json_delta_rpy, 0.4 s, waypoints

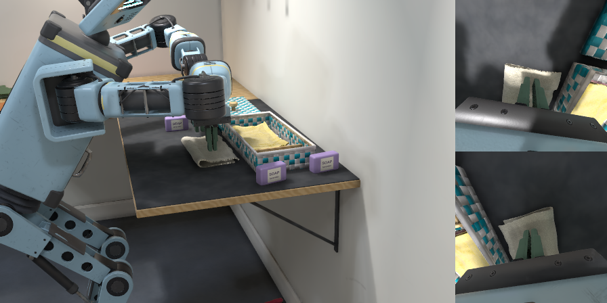R 438 -123 51, 1 0 -100, -100 -1 -1, 4. L 437 77 51, 0 0 -100, 100 2 0, 7. Base. Camera 135 -1670 590, 21 92 -33, 97 -23 -4

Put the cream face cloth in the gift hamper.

{"right": {"position": {"x": -6.3, "y": -1.1, "z": -33.0}, "rotation": {"roll": 0.1, "pitch": -0.2, "yaw": 0.7}, "grip": 0.06}, "left": {"position": {"x": -6.4, "y": -0.8, "z": -32.6}, "rotation": {"roll": -0.1, "pitch": 0.1, "yaw": 0.2}, "grip": 0.08}, "base": {"forward": -0.7, "left": -0.1, "turn_left": 0.0}}
